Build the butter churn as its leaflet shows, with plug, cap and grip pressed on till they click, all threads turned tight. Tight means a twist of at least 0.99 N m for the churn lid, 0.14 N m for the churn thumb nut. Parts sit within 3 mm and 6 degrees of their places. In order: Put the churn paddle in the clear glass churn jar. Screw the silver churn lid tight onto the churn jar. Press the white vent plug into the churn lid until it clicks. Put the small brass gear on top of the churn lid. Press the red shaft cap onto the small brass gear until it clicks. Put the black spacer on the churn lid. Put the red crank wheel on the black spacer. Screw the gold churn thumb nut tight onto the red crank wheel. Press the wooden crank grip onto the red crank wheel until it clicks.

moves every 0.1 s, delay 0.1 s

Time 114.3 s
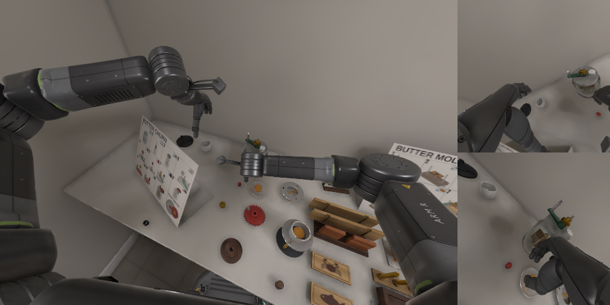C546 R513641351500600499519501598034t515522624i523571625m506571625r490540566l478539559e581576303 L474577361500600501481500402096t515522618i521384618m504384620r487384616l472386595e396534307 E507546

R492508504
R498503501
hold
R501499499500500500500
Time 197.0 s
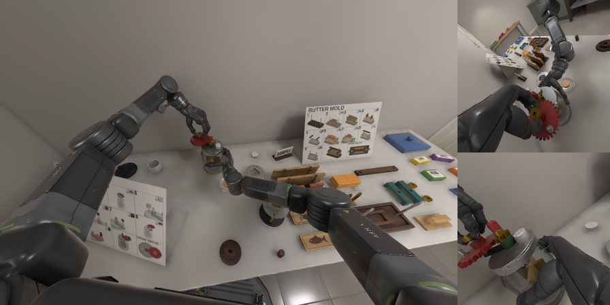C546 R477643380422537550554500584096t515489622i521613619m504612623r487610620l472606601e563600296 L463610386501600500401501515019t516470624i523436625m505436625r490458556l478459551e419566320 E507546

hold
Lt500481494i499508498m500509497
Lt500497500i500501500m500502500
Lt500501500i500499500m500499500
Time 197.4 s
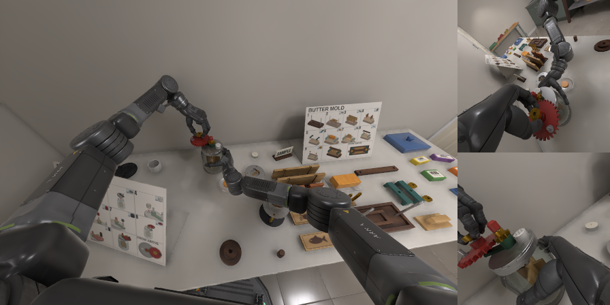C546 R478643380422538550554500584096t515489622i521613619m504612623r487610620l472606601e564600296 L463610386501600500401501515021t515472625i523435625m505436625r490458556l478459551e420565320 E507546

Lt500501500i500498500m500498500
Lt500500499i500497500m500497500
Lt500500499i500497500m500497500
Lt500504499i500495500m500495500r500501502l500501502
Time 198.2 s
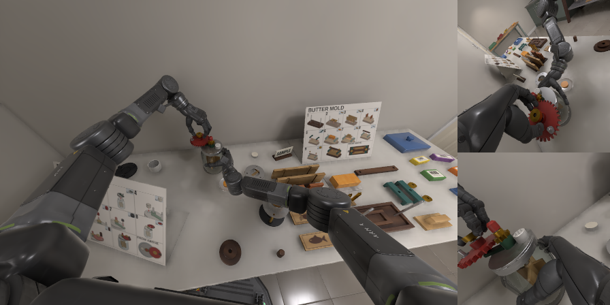C546 R477643380422538550554500584096t515489622i521613619m504612623r487610620l472606601e563601296 L463610386500600500401500515034t515478624i523429625m506429625r490459561l478461556e419566320 E507546

L500500499t500499501r500500504l501500502
L501500499500493500500r500500502l501500502
L501500499500477500500t500499500r500500502e470505489
L500499498500462500500l500500502
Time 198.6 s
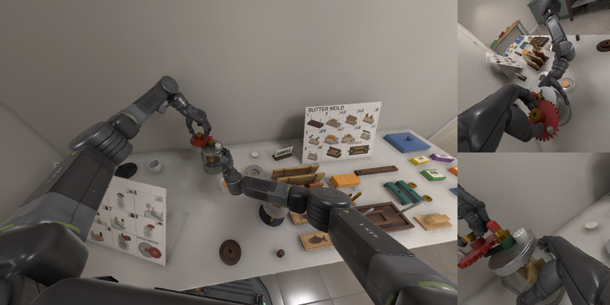C546 R477643380422538550554500584096t515489622i521613619m504612623r487610620l472606601e563601296 L462611387500600500400500509034t515478625i523429625m506429625r490460565l479461558e418566319 E507546

L500498497500454500500
L501498498500452500500
L502498499501453500500
L502499498501454499500
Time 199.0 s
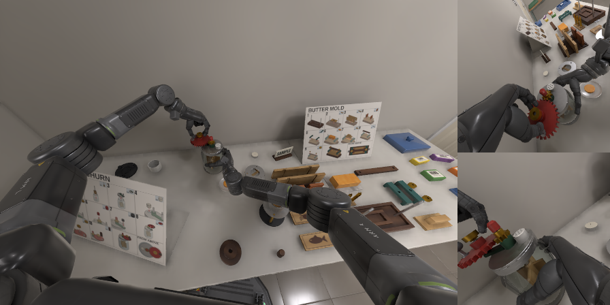C546 R478643381422538550554500584096t515489622i521613619m504612623r487610620l472606601e564601296 L462610387499600500414499450034t515477624i523429625m506429625r490460566l478461560e402568312 E507546

L502499498500454499500
L501498499500454499500
L501498500500453500500
L501498499500450500500
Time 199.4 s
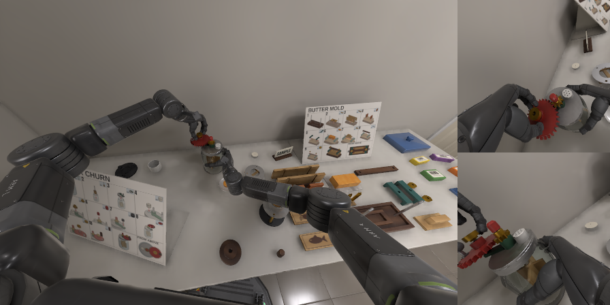C546 R478643381422538550554500584096t515489622i521613619m504612623r487610620l472606601e563601296 L462611386500600500467500406034t515477624i523429625m506429625r490460566l478461560e397566309 E507546

L502499499500448500500
L502499499500447500500
L501499500500445501500
L500499500500446501500e545501520
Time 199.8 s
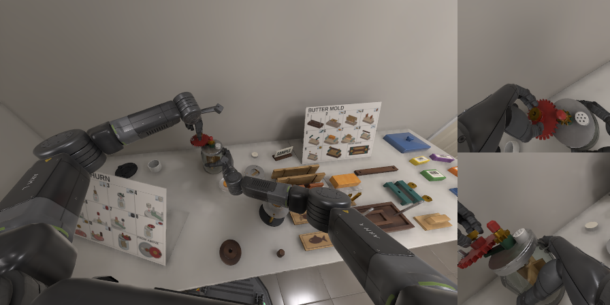C546 R477643381422538550554500584096t515489622i521613619m504612623r487610620l472606601e563601296 L463610386501600500528500404034t515477624i523429625m506429625r490460566l478461560e404567313 E507546

L501499499499445501500
L501499498499446500500
L501498497499451500500
L501499497499469501500
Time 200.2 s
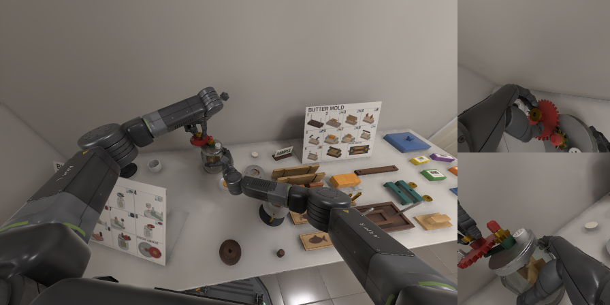C546 R477643381422538550554500584096t515489622i521613619m504612623r487610620l472606601e563600296 L462610387501600501589499455034t515477624i523429625m506429625r490460566l478461560e426568321 E507546

L501499498500487501500
hold
L500499498500500500500
Lm500501500
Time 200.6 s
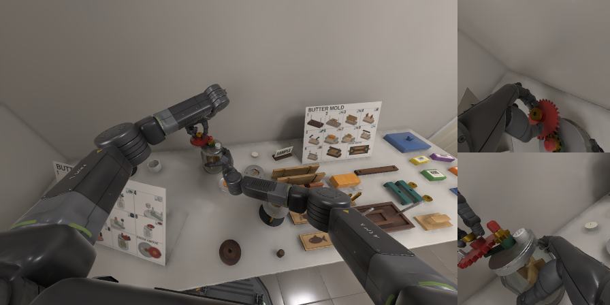C546 R477643381422538550554500584096t515489622i521613619m504612623r487610620l472606601e563600296 L462610386500600501594500465034t515477624i523429625m506429625r490460566l478461560e430568322 E507546

Lt500496500i501504500m500505500
hold
L500498499t500496500i500504500m500505500
Lt500496500i500505500m500505500
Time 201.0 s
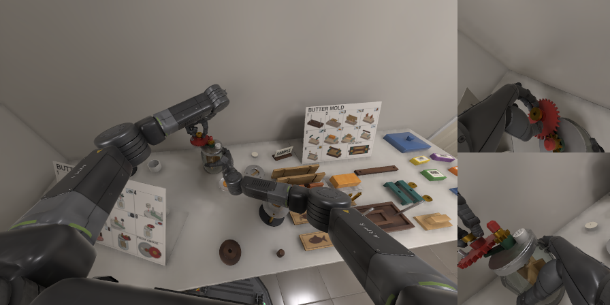C546 R477643380422538550554500584096t515489622i521613619m504612623r487610620l472606601e563600296 L462610386500600500594500465026t515474624i524432625m506433625r490460566l478461560e430568322 E507546

Li500505500m500505500
Lt500501500i500505500m500503500
Lt500493498i499503499m500504498l500500499
Lt502480494i498508497m499509496r500500497l501499498
Lt503470489i498513495m499514493l501500497
Lt503470488i498514495r500500497l501499497
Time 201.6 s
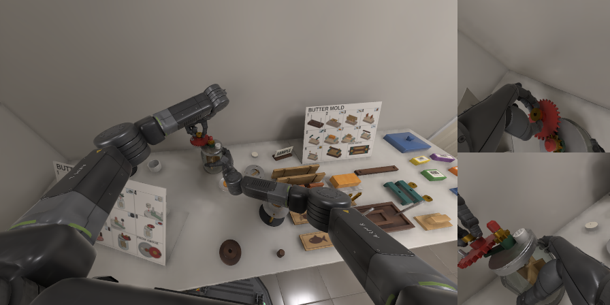C546 R477643380422538550554500584096t515489622i521613619m504612623r487610620l472606601e563600296 L462610386500600500594500465021t515472624i524435625m506437625r490460564l479461558e430568322 E507546

Li498515495m500515493r500500497
Lt503471489r500500497l501500498
L501498499500513500500r500500497l500500498e487496498
L501499499500532500500r500500497l500500498
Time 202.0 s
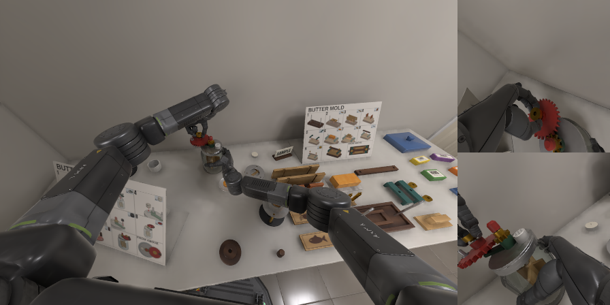C546 R477643380422538550554500584096t515489622i521613619m504612623r487610620l472606601e563600296 L462610386500600500593500464019t515471624i524436625m507437625r490460561l479460555e428568322 E507546

L501499499500547500500
L501499499500552500500r500499497l500499498
L501499499500554500500e453497483
L502499499500554500500
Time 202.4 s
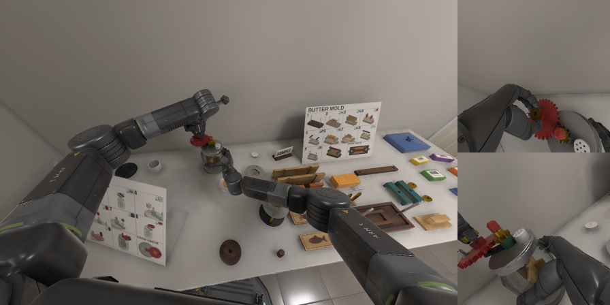C546 R477643381422538550554500584096t515489622i521613619m504612623r487610620l472606601e563601296 L462611386500600500562500421019t515471624i524436625m507437625r490460558l479460553e415568318 E507546

L502499498500553500500r500499499l500499499
L502499498500553499500
L503499498500553499500
L502499498500550499500r499499499e484493491
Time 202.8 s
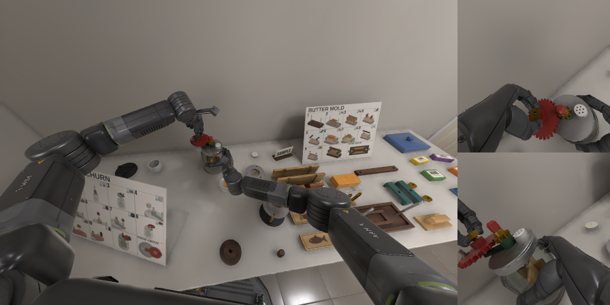C546 R478643381422538550554500584096t515489622i521613619m504612623r487610620l472606601e564600296 L462610386500600500484500401019t515471624i524436625m507437625r490458557l478459552e398567309 E507546

L502499498500547500500
L502499498500545500500
L502499498500544500500
L501499497500546500500
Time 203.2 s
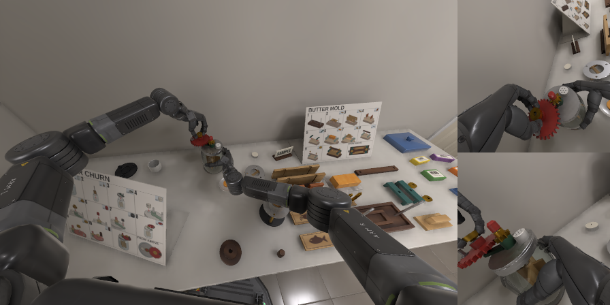C546 R478643381422538550553499585096t515489622i521613619m505612623r487610620l472606601e564600296 L462610386500600500433500425019t515471624i524436625m507437625r490458556l478458551e397565309 E507546

L502499497500548500500
L502499497499548500500
L502499497499547500500
L501499497500539500500
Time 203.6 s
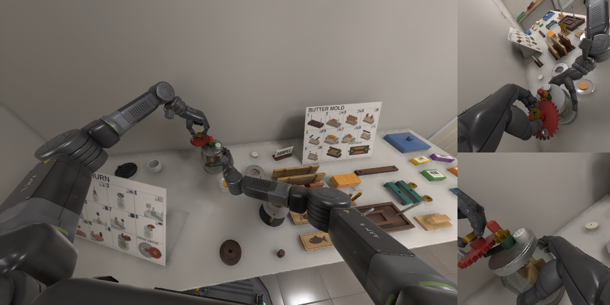C546 R478643380422538550553499585096t515489622i521613619m505612623r488610620l472606601e564600296 L462610386500600500402500479019t515471624i524436625m507437625r490458556l478458551e407567314 E507546

L501499497500523500500
Rt500530503m498488502r501494502 Lt505471489r500499500l500500499
hold
hold
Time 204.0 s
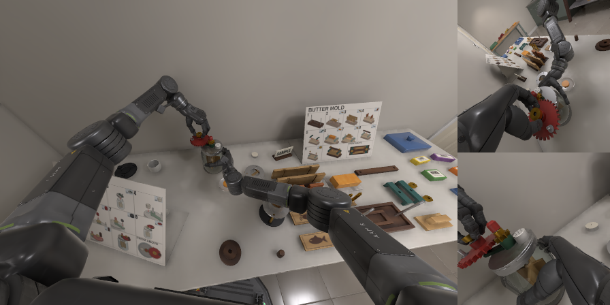C546 R477643380422538550554499584096t515489622i521613619m505612623r488610620l472606601e563600296 L462610386501600501401501515019t515471624i524436625m507437625r490458556l478458551e418565319 E507546

L501498498500500500500
hold
hold
hold
